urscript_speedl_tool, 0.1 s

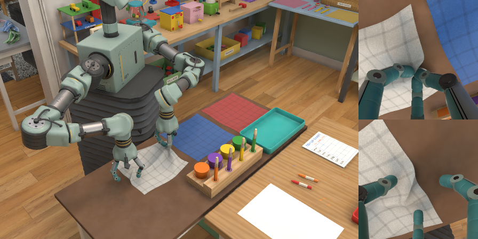R -213 979 1000, 0 100 0, -96 0 29, 74, tips 0 -45 147, 39 22 147, -39 23 147. L -57 950 1136, 0 100 0, 73 0 68, 1, tips 0 1 145, 13 -8 143, -7 -6 143. Base. Camera 1009, -1 59 81, 100 1 0

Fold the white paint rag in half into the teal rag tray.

speedl(in_tool([-0.005, -0.001, 0.027, 0.00, 0.00, 0.00]), a=5) # right
rq_move(122) # right
set_thumb([0.000, 0.000, 0.000]) # right
set_index([0.000, 0.000, 0.000]) # right
set_middle([0.000, 0.000, 0.000]) # right
speedl(in_tool([0.000, 0.000, 0.000, 0.00, 0.00, 0.00]), a=5) # left
rq_move(255) # left
set_thumb([0.000, 0.000, 0.000]) # left
set_index([0.000, 0.000, 0.000]) # left
set_middle([0.000, 0.000, 0.000]) # left
set_base([0.000, 0.000, 0.00])
